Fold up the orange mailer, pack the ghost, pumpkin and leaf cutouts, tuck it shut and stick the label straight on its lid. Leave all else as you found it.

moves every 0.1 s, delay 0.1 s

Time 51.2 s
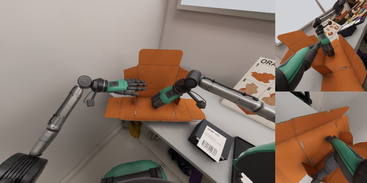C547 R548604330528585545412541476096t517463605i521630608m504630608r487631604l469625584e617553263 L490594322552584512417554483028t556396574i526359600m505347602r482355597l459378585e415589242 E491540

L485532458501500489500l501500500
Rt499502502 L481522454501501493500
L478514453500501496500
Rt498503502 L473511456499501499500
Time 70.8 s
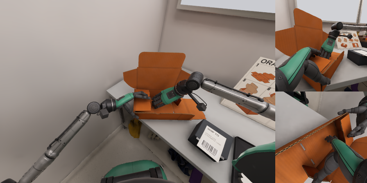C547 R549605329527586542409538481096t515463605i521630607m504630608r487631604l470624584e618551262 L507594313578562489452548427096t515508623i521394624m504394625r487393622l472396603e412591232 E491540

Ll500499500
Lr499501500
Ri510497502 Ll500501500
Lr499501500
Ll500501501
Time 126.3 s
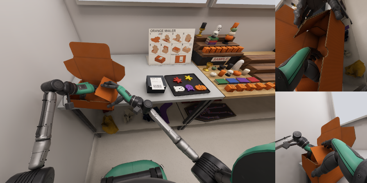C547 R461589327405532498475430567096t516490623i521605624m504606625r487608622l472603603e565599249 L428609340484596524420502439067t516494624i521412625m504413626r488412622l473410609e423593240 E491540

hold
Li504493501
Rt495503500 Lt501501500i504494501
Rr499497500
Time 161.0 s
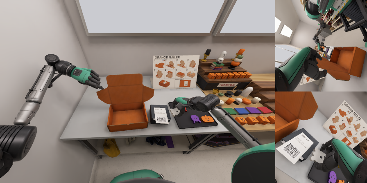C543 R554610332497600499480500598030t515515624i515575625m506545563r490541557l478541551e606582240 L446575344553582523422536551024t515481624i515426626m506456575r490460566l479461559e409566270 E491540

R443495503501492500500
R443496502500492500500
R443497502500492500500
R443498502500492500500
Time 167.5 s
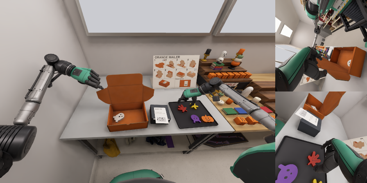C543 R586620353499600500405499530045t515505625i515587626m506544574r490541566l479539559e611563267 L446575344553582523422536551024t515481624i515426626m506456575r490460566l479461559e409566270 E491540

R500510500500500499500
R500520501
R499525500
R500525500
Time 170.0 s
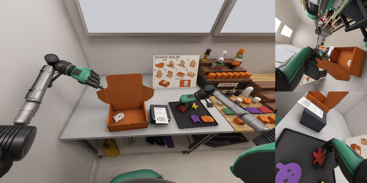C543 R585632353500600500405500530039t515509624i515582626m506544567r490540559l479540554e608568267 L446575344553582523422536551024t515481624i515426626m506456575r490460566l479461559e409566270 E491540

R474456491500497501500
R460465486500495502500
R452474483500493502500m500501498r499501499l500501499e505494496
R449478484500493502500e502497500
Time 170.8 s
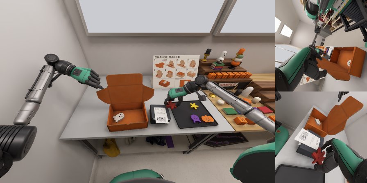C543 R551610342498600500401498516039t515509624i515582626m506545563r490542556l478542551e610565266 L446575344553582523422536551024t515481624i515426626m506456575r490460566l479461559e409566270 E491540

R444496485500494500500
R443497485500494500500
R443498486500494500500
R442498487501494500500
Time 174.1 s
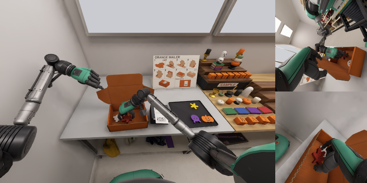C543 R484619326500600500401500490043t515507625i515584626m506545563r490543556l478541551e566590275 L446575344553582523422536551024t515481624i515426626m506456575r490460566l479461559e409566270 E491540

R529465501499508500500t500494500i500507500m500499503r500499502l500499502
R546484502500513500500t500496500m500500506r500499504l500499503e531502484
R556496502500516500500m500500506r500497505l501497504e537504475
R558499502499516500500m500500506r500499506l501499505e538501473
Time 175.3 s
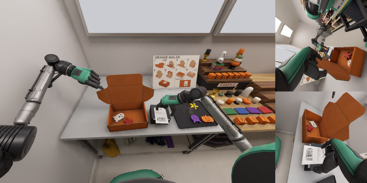C543 R547610329499600501414499551050t515502625i515591626m506544574r490541566l478539559e601585245 L446575344553582523422536551024t515481624i515426626m506456575r490460566l479461559e409566270 E491540

R556506501499516499500
R556506501499516499500
R556507502499516499500
R557508502500517499500
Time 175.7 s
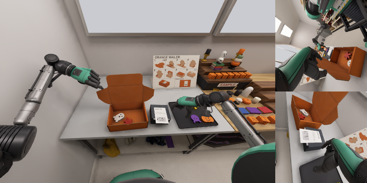C543 R570613330499600500428499569050t515502625i515591626m506544574r490541566l478539559e605583234 L446575344553582523422536551024t515481624i515426626m506456575r490460566l479461559e409566270 E491540

R556508501500517499500
R556508501500516498500
R556508501499516499500
R556508501499516499500e498501496
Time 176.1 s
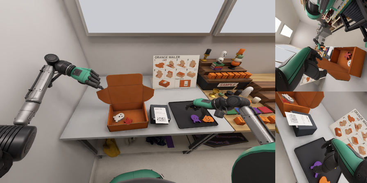C543 R594616331499600500446500584050t515502625i515591626m506544574r490541566l478539559e605582229 L446575344553582523422536551024t515481624i515426626m506456575r490460566l479461559e409566270 E491540

R555507502500516499500
R553507502500516499500
R544506501500513499500
R532504501500509499500
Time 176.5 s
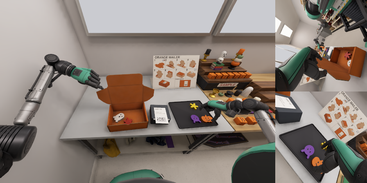C543 R615619331499600500466500594050t515502625i515591626m506544574r490541566l478539559e605582229 L446575344553582523422536551024t515481624i515426626m506456575r490460566l479461559e409566270 E491540

R517502501500505499500
hold
hold
hold
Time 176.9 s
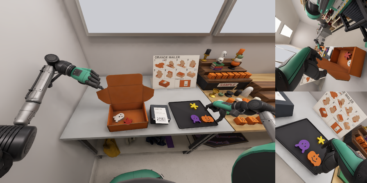C543 R619619332500600500470500595050t515502625i515591626m506544574r490541566l478539559e605582229 L446575344553582523422536551024t515481624i515426626m506456575r490460566l479461559e409566270 E491540

hold
hold
R500508500t500504500i500497500
R499517500
R499522500i500497500
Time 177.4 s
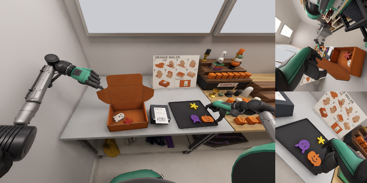C543 R619621332500600500470500595047t515504625i515589626m506544574r490541566l478539559e605583229 L446575344553582523422536551024t515481624i515426626m506456575r490460566l479461559e409566270 E491540

R499521501t500501500i500499500
R500517500t500505500i500495500m500500499r500500499l501500499
R500513500t500499500i500501500m499500500r500499500l501500500
R499506501t500504500i500496500m500500499
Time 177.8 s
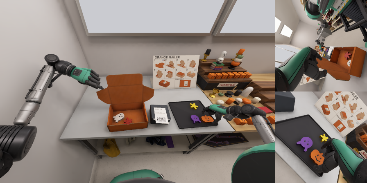C543 R619629332500600500470500595042t515508625i515585626m506544574r490541565l479539559e603584230 L446575344553582523422536551024t515481624i515426626m506456575r490460566l479461559e409566270 E491540

R499502502t499500500i500501500m500500501r500500501
R499500502t500503500i500496500m501500500
R500500502t500499500i500501500m500500501
R500504501
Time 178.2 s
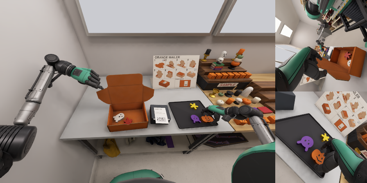C543 R619631333500600500470500595040t515509625i515584626m506544574r490540566l479539559e603585230 L446575344553582523422536551024t515481624i515426626m506456575r490460566l479461559e409566270 E491540

R500508500
R499507500
hold
hold
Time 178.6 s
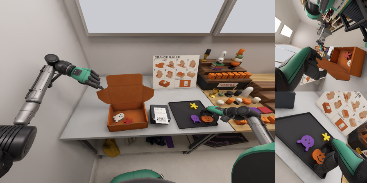C543 R619633333500600500470500595041t515508625i515585626m506544575r490540566l479539559e602585231 L446575344553582523422536551024t515481624i515426626m506456575r490460566l479461559e409566270 E491540

R500500499
Rt500501500i500499500
Rt500503500i500497500
hold
Rt500503500i500496500
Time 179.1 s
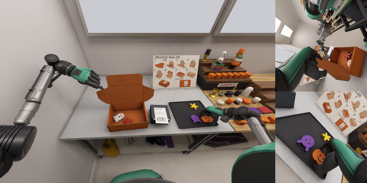C543 R619633333500600500470500595039t515510625i515584626m506544575r490540566l479539559e602585231 L446575344553582523422536551024t515481624i515426626m506456575r490460566l479461559e409566270 E491540

Rt500503500i500496500
Rt500503500i500496500
Rt500503500i500495500
Rt500503500i500495500
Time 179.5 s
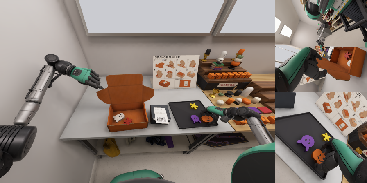C543 R619633333500600500470500595033t515513625i515579626m506544575r490540566l479539559e602585231 L446575344553582523422536551024t515481624i515426626m506456575r490460566l479461559e409566270 E491540

Rt500504500i500494500
Rt500501500i500498500
Rt500505499i500494499m500500498r500500499l500500499
Rt501510499i501490498m500500497r500500497l500500497
Rt501512499i501489498m500500497
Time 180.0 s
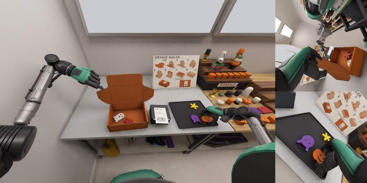C543 R619633333500600500470500595031t515514625i515576626m506544574r490540566l479539559e602585231 L446575344553582523422536551024t515481624i515426626m506456575r490460566l479461559e409566270 E491540

Rt501514498i501488498m500500497r500500497
Rm500500497r500500497l501501498
Rm500500497l501501498
Rm500500497r500500497l501501498
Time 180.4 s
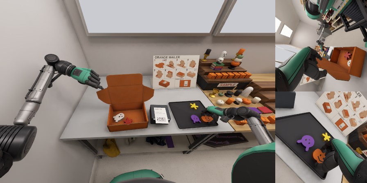C543 R619633333500600500470500595029t515515624i515575625m506544570r490540562l479540556e602585231 L446575344553582523422536551024t515481624i515426626m506456575r490460566l479461559e409566270 E491540

R499496500m500500497r500500497l500500498
R494480501
R487464502m500500497r500501497l500500498
R470465502
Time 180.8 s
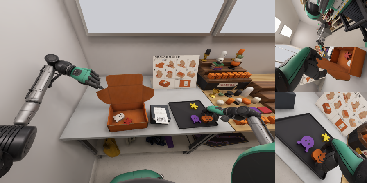C543 R617628333500600500470500595029t515515624i515575625m506544566r490540559l479540553e603584230 L446575344553582523422536551024t515481624i515426626m506456575r490460566l479461559e409566270 E491540

R455478502500500501500
R447486503500500502500t500512499m500501498r499501499l500501499
R446487504
R446487504
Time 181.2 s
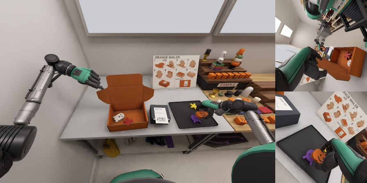C543 R599619334499600500470500595030t515515624i515575625m506544564r490541557l479541552e601586229 L446575344553582523422536551024t515481624i515426626m506456575r490460566l479461559e409566270 E491540

R446487503500499501500t501513498r500501499l500501499
R446487503
R446488503
R446489504500500499500
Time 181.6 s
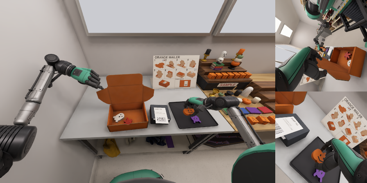C543 R576614335499600500469500595030t515515624i515575625m506545563r490542556l478542551e598588233 L446575344553582523422536551024t515481624i515426626m506456575r490460566l479461559e409566270 E491540

R445491504
R444492503
R444494503500499499500
R444494503e476511524
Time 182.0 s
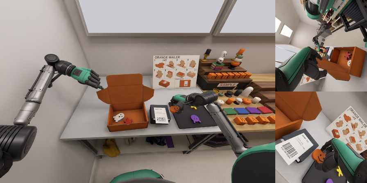C543 R554611336500600499469501595030t515515624i515575625m506545563r490542556l478542551e593592242 L446575344553582523422536551024t515481624i515426626m506456575r490460566l479461559e409566270 E491540

R444495503500499499500e472511525
R444495502
R445496502
R445496502501500500500
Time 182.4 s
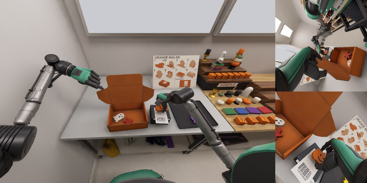C543 R531609337502600499468502595030t515515624i515575625m506545563r490542556l478542551e581596252 L446575344553582523422536551024t515481624i515426626m506456575r490460566l479461559e409566270 E491540

R444497503
R444500503
R446504502500499502500
R454515501
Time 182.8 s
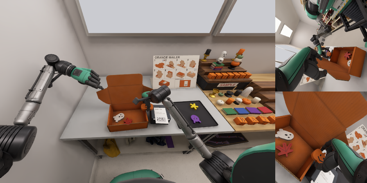C543 R508609339502600500469501595030t515515624i515575625m506545563r490542556l478542551e566598260 L446575344553582523422536551024t515481624i515426626m506456575r490460566l479461559e409566270 E491540

R464528501e486502502
R480542500501500501500e499503494
R494549499
R501545499
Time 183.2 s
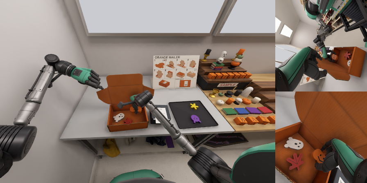C543 R496622339501600500468500595030t515515624i515575625m506545563r490542556l478542551e563599259 L446575344553582523422536551024t515481624i515426626m506456575r490460566l479461559e409566270 E491540

R502533499
R501517499
R501506499
hold
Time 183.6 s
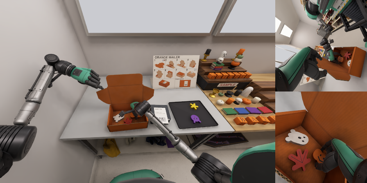C543 R496634339500600500468500595030t515515624i515575625m506545563r490542556l478542551e564599256 L446575344553582523422536551024t515481624i515426626m506456575r490460566l479461559e409566270 E491540

hold
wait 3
R500499501
hold
hold
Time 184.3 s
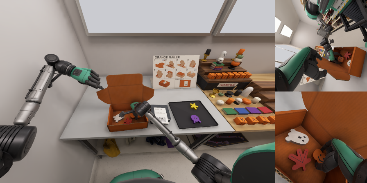C543 R496634339500600500468500595030t515515624i515575625m506545563r490542556l478542551e564599257 L446575344553582523422536551024t515481624i515426626m506456575r490460566l479461559e409566270 E491540

hold
Rt501506499i501494499 Lt500499500i500501500
R500495499t500501500i500499500
R500476500t500499500i500501500
R501455501t500499500i500502500
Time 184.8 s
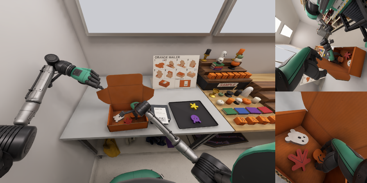C543 R496632339500600500468500595032t515514624i515576626m506545563r490542556l478542551e563599257 L446575344553582523422536551023t515480624i515427626m506456575r490460566l479461559e409566270 E491540

R502444501500498500500t500498500i500502500
R503446500501495501500t500497500i500503500
R507459501502490502500t500496500i500506500m500499505r500498503l500499501
R510473501504485502500t500498500i500505500m500500506r500498506l501498505
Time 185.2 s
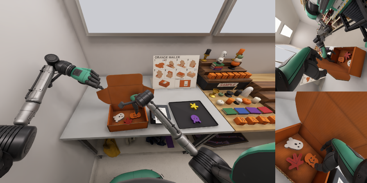C543 R497611339499600502464498593035t515512624i515579626m506545563r490542556l478542551e564597263 L446575344553582523422536551023t515480624i515427626m506456575r490460566l479461559e409566270 E491540

R512482501505482503500m500500506r500499505l500498504
R512484501505481503500m500500506r500500503l501498506
R512484502504481503500m500499505r500500502
R512484502505481503500r500500502l501499504
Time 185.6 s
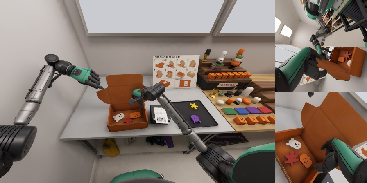C543 R501603340495600508441491581039t515510624i515583626m506544571r490541561l479539556e573594264 L446575344553582523422536551023t515480624i515427626m506456575r490460566l479461559e409566270 E491540

R511484502505481503500m500500502r500500502l500500502
R510484502505481503500r500500502
R510484503504481503500r500500502
R511485504504481503500r500500502
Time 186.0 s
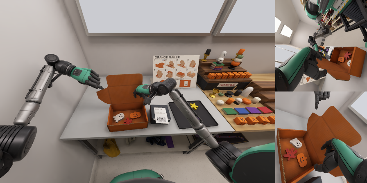C543 R505596341488598513422483561038t515510624i515583626m506544574r490540564l479539559e581591266 L446575344553582523422536551023t515480624i515427626m506456575r490460566l479461559e409566270 E491540

R511485505504482503500
R511485506504482503500
R511485507504481503500
R511485507505481503500
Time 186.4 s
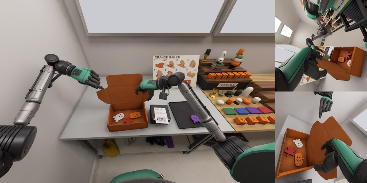C543 R510590343481597514410477537038t515510624i515583626m506544574r490540566l479539559e585586270 L446575344553582523422536551023t515480624i515427626m506456575r490460566l479461559e409566270 E491540

R510485508505481503500
R510485508504481503500
R510486509504481503500
R509487510504481503500 L500500500
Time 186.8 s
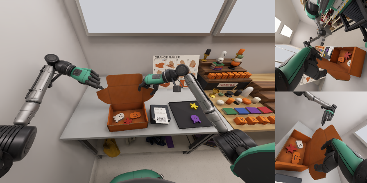C543 R514583346472595514405471510038t515510624i515583626m506544574r490540566l479539559e585582276 L446575344553582523422536551023t515480624i515427626m506456575r490460566l479461559e409566270 E491540

R508488510504481503500 L500501503
R507490510504481503500 L499502506e498493503
R507493511504481503500 L499503508e497491504
R506495512504481503500 L498503508e498491503
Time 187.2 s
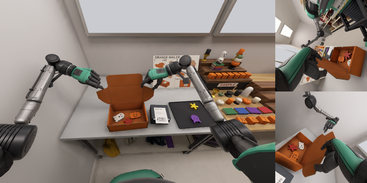C543 R517578350464593512407467482038t515510624i515583626m506544574r490540566l479539559e582577284 L446576346553582523422536551023t515480624i515427626m506456575r490460566l479461559e408564271 E491540

R505497512505481503500 L498503508500499500500
R504499512505482502500 L498502507
R503501510504485502500 L499503507
R502501507502489501500 L499502507
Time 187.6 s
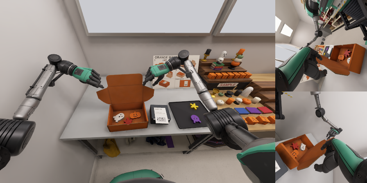C543 R519577355458591508417465456038t515510624i515583626m506544574r490540566l479539559e577570292 L445577349553582524422536550023t515480624i515427626m506456575r490460566l479461559e409561274 E491540

R501501504501494500500 L499502504
hold
hold
hold
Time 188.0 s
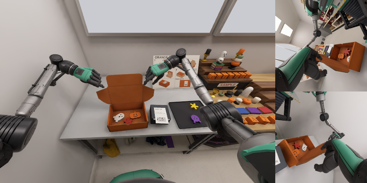C543 R520577357457590506421465450038t515510624i515583626m506544574r490540566l479539559e575568294 L445578350553582524422536550023t515480624i515427626m506456575r490460566l479461559e410561274 E491540

R500500499
R500501499t500503500i500497500 L500500500
R500506499500501500500t500508500i500492500 L500505499
R500512497t500502500i500498500 L501511498
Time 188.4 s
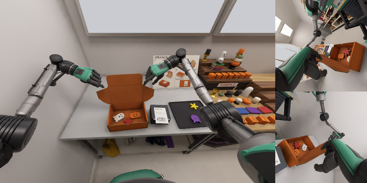C543 R519578357457590506421465450036t515511624i515582626m506544574r490540566l479539559e576569293 L445578350553582524421536550023t515480624i515427626m506456575r490460566l479461559e410561274 E491540

R500516497t501507500i501494500m500500499r500500499l500500499 L501515498
R500516497t500502500i500496500m500500501r500500501l501500500 L500515498
R500516498t500503500i500495500m500500501 L500515499
R500515498501502500500t500499500i500499500m500500501r500500501l500500501 L500513499500500501500
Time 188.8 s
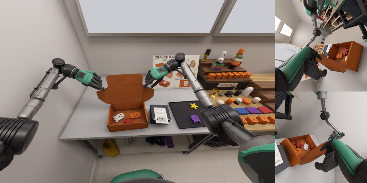C543 R519584356457590506420465450027t515517624i515575626m506544574r490540566l479539559e576572291 L445584350553582524421536550023t515480624i515427626m506456575r490460566l479461559e410563273 E491540

R499509498501508500500t500505499i500495499m500500499r500500499l500500499 L502509499497494503500
R498503498500514499500t500501500i500499500m500500499r500500499l500500501 L504503499494488504500
R498499498500518498500t500502500i500497500l501500500 L504500499493485505500
R498499499500518499500t500505499i500494499m500500499r500500499l500500499 L503499499493486505500
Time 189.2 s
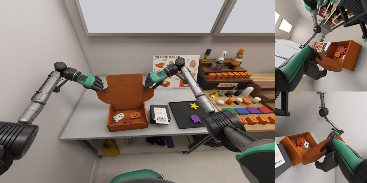C543 R519588355459591512414467462024t515519624i515572625m506544574r490540566l479539559e580577285 L446587350547585524415535539023t515480624i515427626m506456575r490460566l479461559e408567269 E491540

R499499499501512499500t500501500i500501500m500500501r500500501l500501500 L502500500495491503500
Rm500500501r500500501l500500501 L501500500
R499500500500500500500l500500501
R500500501
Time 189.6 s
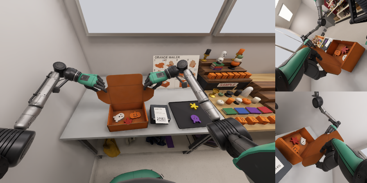C543 R518588355463591518409468474022t515521624i515573625m506543574r490540566l479539560e581579282 L446588350541588524410534528023t515480624i515427626m506456575r490460566l479461559e407568268 E491540

hold
hold
hold
L500499500e505503501
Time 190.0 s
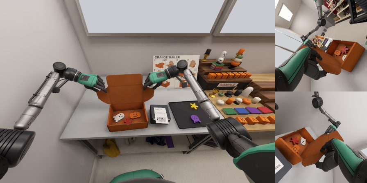C543 R518588356462591518409468473023t515520624i515573625m506543574r490540566l479539560e581579283 L446588350541588524410534528023t515480624i515427626m506456575r490460566l479461559e407568268 E491540

Le511508502
Le516510503
Le517509504
hold
